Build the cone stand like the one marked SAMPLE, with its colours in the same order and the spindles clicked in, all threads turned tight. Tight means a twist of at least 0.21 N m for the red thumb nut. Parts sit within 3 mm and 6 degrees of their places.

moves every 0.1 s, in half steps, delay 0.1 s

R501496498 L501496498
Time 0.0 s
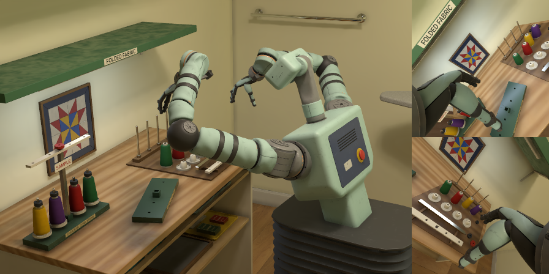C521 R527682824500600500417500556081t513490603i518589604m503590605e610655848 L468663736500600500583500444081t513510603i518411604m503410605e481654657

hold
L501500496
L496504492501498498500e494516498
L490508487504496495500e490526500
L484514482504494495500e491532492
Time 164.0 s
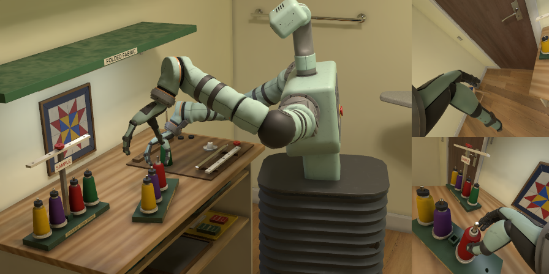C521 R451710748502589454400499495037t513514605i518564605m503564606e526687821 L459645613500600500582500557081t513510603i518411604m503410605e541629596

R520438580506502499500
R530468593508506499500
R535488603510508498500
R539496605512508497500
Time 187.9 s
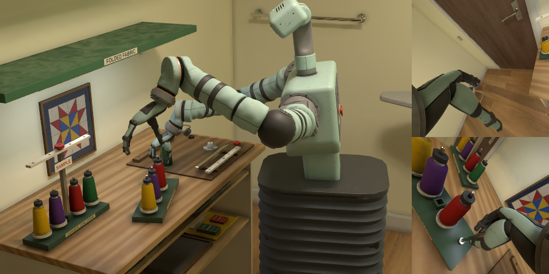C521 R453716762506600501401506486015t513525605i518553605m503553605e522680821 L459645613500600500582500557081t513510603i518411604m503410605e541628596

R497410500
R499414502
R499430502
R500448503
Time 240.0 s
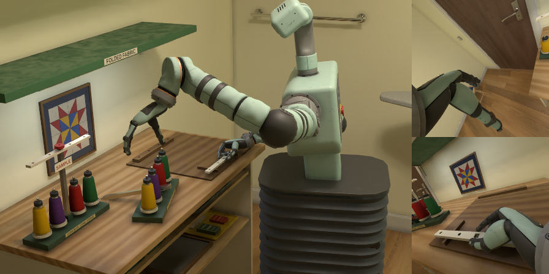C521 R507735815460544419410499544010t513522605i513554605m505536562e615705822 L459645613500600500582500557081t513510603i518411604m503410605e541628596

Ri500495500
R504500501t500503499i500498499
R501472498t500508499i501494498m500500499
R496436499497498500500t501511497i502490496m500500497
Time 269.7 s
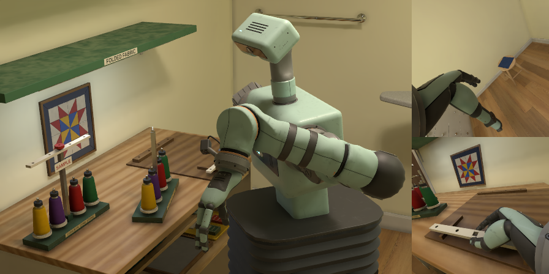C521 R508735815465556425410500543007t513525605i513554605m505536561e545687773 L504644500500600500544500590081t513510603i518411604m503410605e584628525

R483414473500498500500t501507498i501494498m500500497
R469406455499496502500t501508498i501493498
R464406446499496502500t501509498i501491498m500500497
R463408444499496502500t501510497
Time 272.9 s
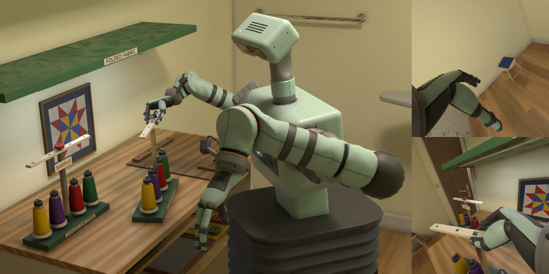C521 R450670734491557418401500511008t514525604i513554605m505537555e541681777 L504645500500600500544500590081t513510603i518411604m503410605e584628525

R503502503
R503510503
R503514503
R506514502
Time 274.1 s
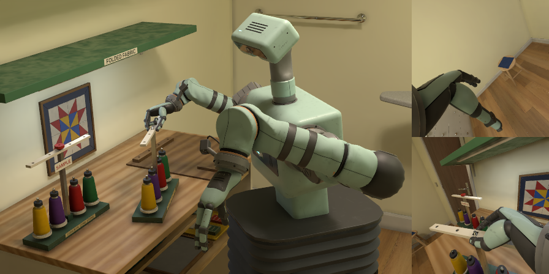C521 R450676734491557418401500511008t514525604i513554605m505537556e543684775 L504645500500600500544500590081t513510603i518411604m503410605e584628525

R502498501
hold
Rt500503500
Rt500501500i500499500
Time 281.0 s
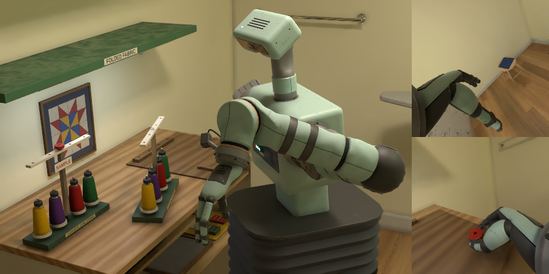C521 R522734862418556513516500599014t512521604i513557605m505537558e553695763 L504640500500600500544500590081t513510603i518411604m503410605e584625525

R503452500e520460498 L502450501e504438508
R500458500m500500498e516460500 L498458499e507440508
R498458499e513462500 L497464497e507442508
R498458499e513460500 L496464499e505440509
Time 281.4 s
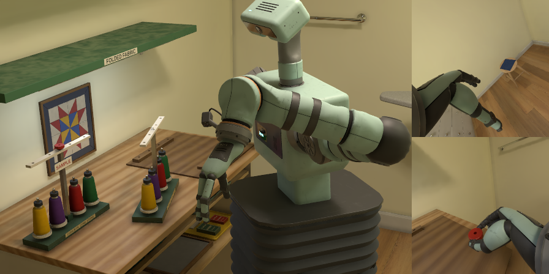C521 R522724862418556513516500599014t512521604i513557606m505537556e557686762 L505630500499600499544501590081t513510603i518411604m503410605e585612527

R500466500m500500498e507460503 L496472499501500498500e505442509
R500480500e502472504 L498486499e503460505
Re499488502 L498496499
Rt502514497m500501499
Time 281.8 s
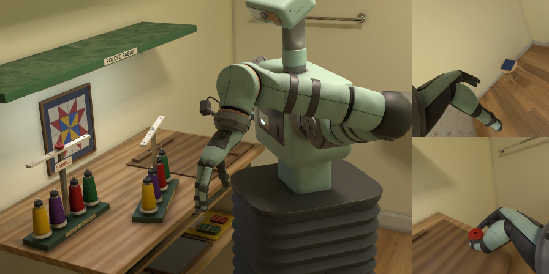C521 R522719862418556513516500599014t512521604i513557606m505537554e559678763 L504625500500600500544500590081t513510603i518411604m503410605e586600529

hold
hold
R492470488501490498500
R484442475501478498500
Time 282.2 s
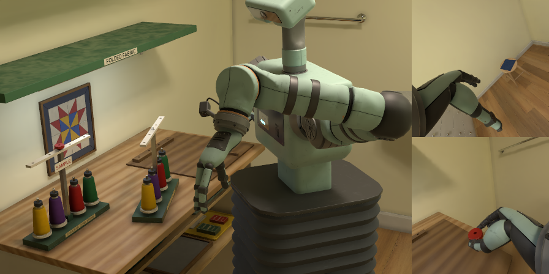C521 R522718862418556513515500599014t513520605i513557606m505538553e559678763 L504626500500600500544500590081t513510603i518411604m503410605e587600529

R480422464500470500500
R475408457499466502500
R472402455499462502500
R471402453500460500500
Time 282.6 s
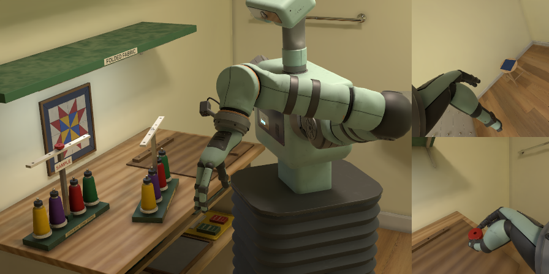C521 R517701853418556494493500600014t513520605i513557606m505538553e568675761 L504625500500600500544500590081t513510603i518411604m503410605e587600529

R471402453500460500500
R469406452499462502500
R466414447499462502500
R462424442502460501500
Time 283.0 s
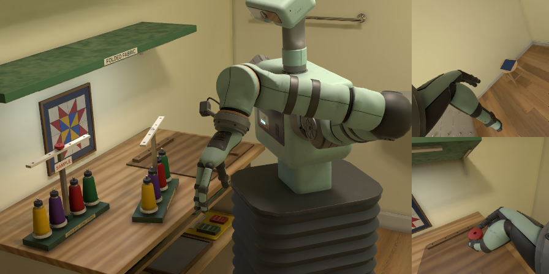C521 R511681842423557472466500594014t513520605i513557606m505538553e575666764 L504625500500600500544500590081t513510603i518411604m503410605e587600529

R457438432502460501500
R452454426499460502500
R448470417499460502500
R445482412499460502500
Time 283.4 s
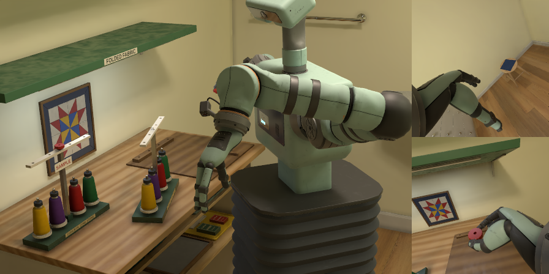C521 R502670826434557451440499580014t513520605i513557606m505538553e577661766 L504625500500600500544500590081t513510603i518411604m503410605e587600529

R443492408500460500500
R441494407500462500500
R441496407499462502500
R441498407499462502500e474512510
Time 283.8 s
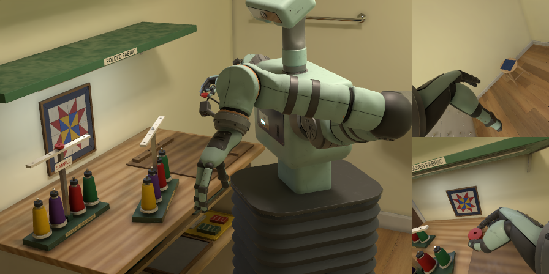C521 R490669806450557434420499560014t513520605i513557606m505538553e576661766 L504625500500600500544500590081t513510603i518411604m503410605e587600529

R441496407500462500500e470512512
R440496406500462500500
R441496404499462502500
R443498405499462502500
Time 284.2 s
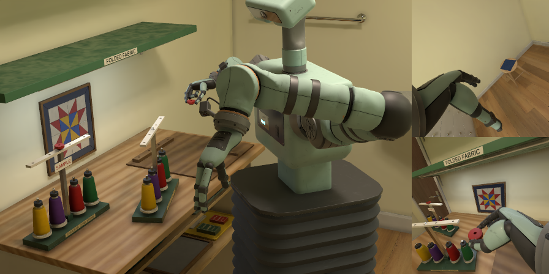C521 R478669785470557423406499535014t513520605i513557606m505538553e570664768 L504625500500600500544500590081t513510603i518411604m503410605e587600529

R441498407500462500500
R440496406500462500500
R441496404500462500500
R441496404500462500500e423506520
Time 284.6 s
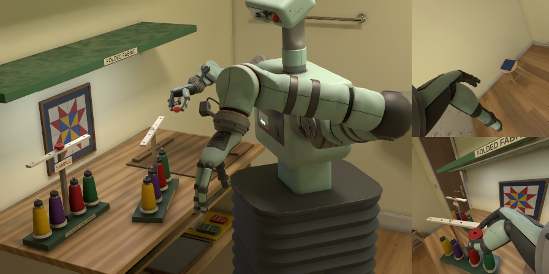C521 R466669764494557418400499507014t513520605i513557606m505538553e559664773 L504625500500600500544500590081t513510603i518411604m503410605e587600529

R441496404500462500500e412508517
R441496407500462500500
R448496417499466502500
R458494431499472502500
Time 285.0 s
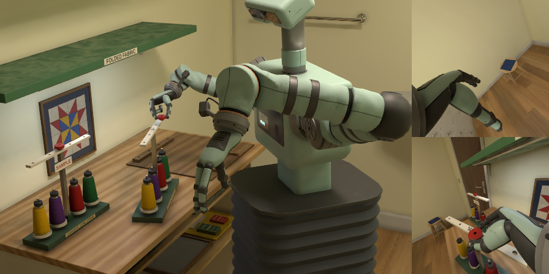C521 R454669743518556419402500479014t513520605i513557606m505538553e541665777 L504625500500600500544500590081t513510603i518411604m503410605e586600529

R472496452502482501500
R484496472502490501500
R494496488
R500496497499498502500
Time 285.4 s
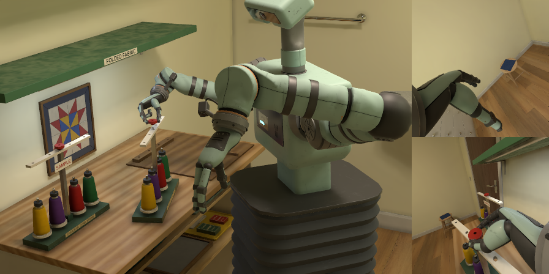C521 R449669734527557422406500467014t513520605i513557606m505538553e529664778 L504625500500600500544500590081t513510603i518411604m503410605e586600529

hold
hold
hold
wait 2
R503504500
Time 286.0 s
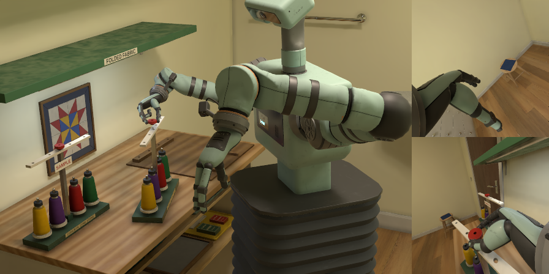C521 R449669734528556422406499466014t513520605i513557606m505538553e529665777 L504625500500600500544500590081t513510603i518411604m503410605e586600529

R502510501
R502508501
R502506501
R502506501
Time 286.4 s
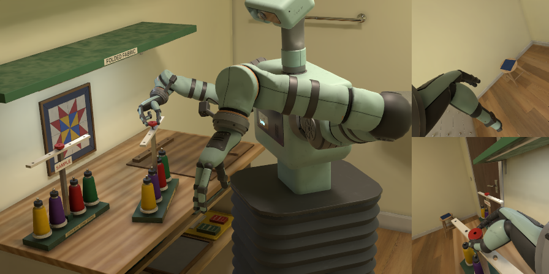C521 R449671734527556422406499466014t513520605i513557606m505538553e529666777 L504625500500600500544500590081t513510603i518411604m503410605e586600529

R500506500
R501504498
hold
hold
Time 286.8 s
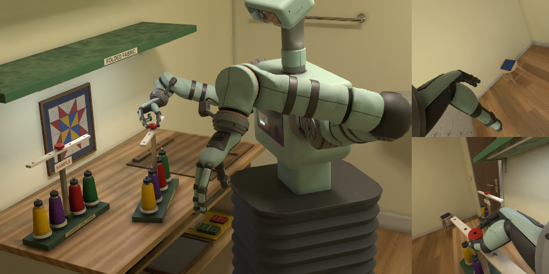C521 R449673734528556422406499466014t513520605i513557606m505538553e529667776 L504625500500600500544500590081t513510603i518411604m503410605e586600529

R503498503500514500500
R506498502500526500500
R507498501500528500500
R506498502500530500500e538518487
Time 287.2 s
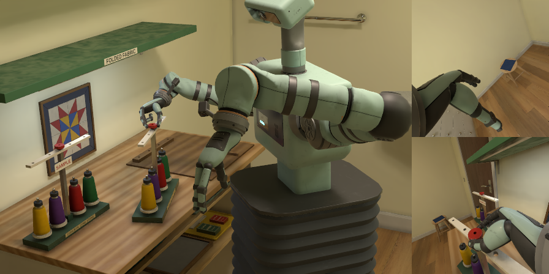C521 R449673734518557419402499478014t513521605i513557606m505538553e533668776 L504625500500600500544500590081t513510603i518411604m503410605e586600529

R504498501500530500500
R504498501500530500500
R504498501500530500500
R506498499500528500500t501511497i501489497
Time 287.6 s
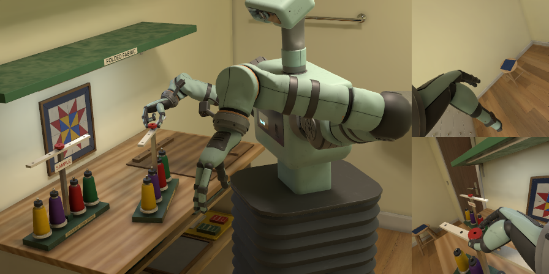C521 R449673734499557418400500501014t513521605i513557606m505538553e542671773 L504625500500600500544500590081t513510603i518411604m503410605e586600529

R503498500500516500500t500504499i500496499
R502498501t500499500i500501500
Rt500499500i500501500
Rt500498500i500501500
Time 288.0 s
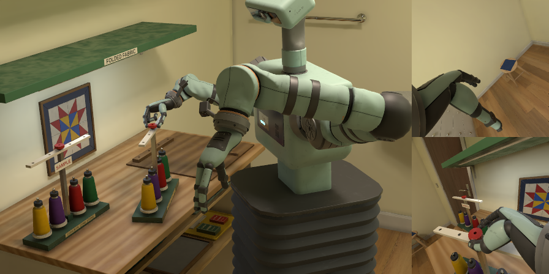C521 R450673734491557418401499511016t513519605i513558606m505538553e546672772 L504625500500600500544500590081t513510603i518411604m503410605e586600529

Rt500498500i500502500
Rt500496500i500505500m500500501
Rt500497500i500504500m500499505
Rt500499500i500502500m500498506
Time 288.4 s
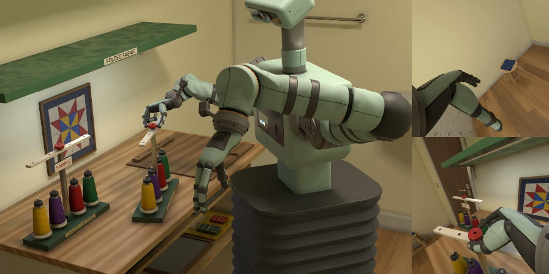C521 R450673734491557418401500511021t512516605i513562606m505538553e546672772 L504625500500600500544500590081t513510603i518411604m503410605e586600529

Rm500499506
Rm500500505
hold
hold
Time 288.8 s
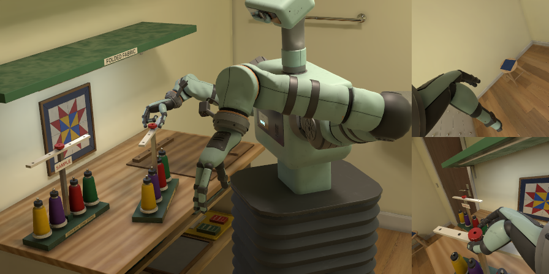C521 R450673734491557418401500511021t512516605i513563606m505536561e546672772 L504625500500600500544500590081t513510603i518411604m503410605e586600529

R509494489
R518492481
R529494495
R536496516e534502489
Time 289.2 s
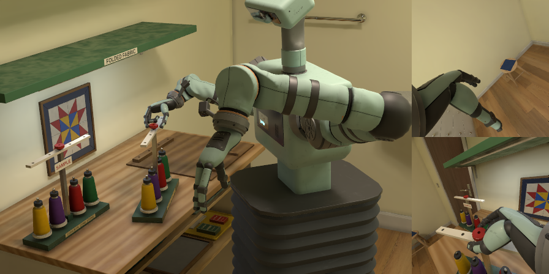C521 R452672732491557418401500511021t512516605i513563606m505536562e548672772 L504625500500600500544500590081t513510603i518411604m503410605e586600529

R517498524e515502494
R497498526i500493499
R512498523i500490499
R529498518i500490499
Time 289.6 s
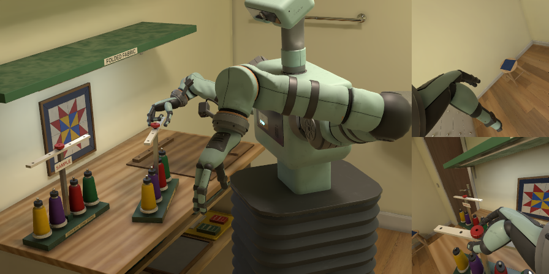C521 R454672736491557418401499511024t512516605i513568606m505536562e551672771 L504626500500600500544500590081t513510603i518411604m503410605e587600529

R501496511i500489499
R462496506i501487499
R447496509i501493499
R449498513i500501500
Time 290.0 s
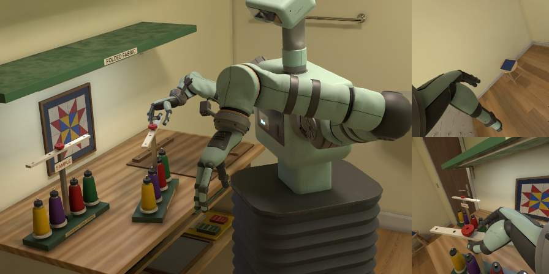C521 R452672739491557418401500510019t512516605i513558605m505536562e550671772 L504625500500600500544500590081t513510603i518411604m503410605e586600529

R453500491500502500500i500504501
R461500466i500504501e461510497
R492496468e489510494
R519496479i500501500
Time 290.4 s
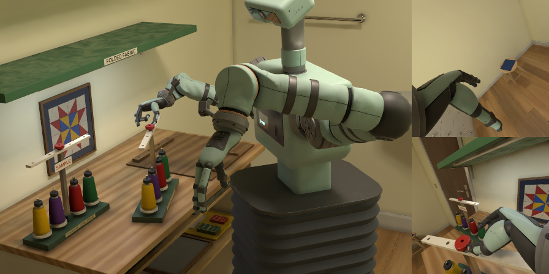C521 R443672736491556418401500511024t510512605i513562606m505536562e540671773 L504625500500600500544500590081t513510603i518411604m503410605e586600529

R503498474t504504500
R485498467
R516500477t506506500
R556500494t506511500
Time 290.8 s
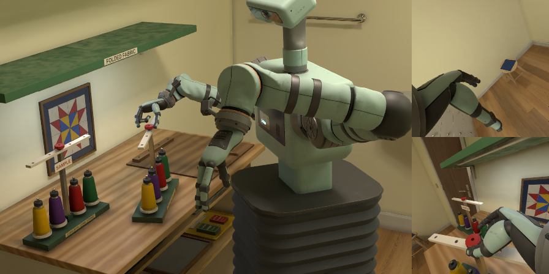C521 R444672732491557418401500511028t510509605i513562605m505536562e539672773 L505625500500600500544500590081t513510603i518411604m503410605e587600529

R565498511t504509500
R554496523t500502500
R523498526t498499500e518500494
R497498526t498497500
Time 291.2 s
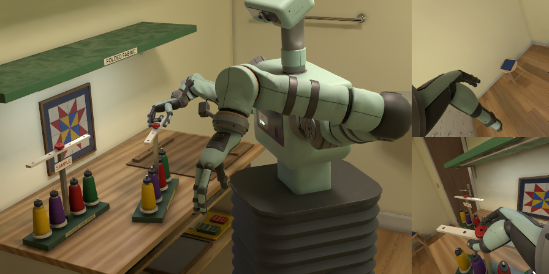C521 R455672734490557418401499511022t515518605i513569606m505536562e552671771 L504626500500600500544500590081t513510603i518411604m503410605e587600529

R511498524i500492499
R529498521i499492499
R502498510i500490499
R463496504i501488499
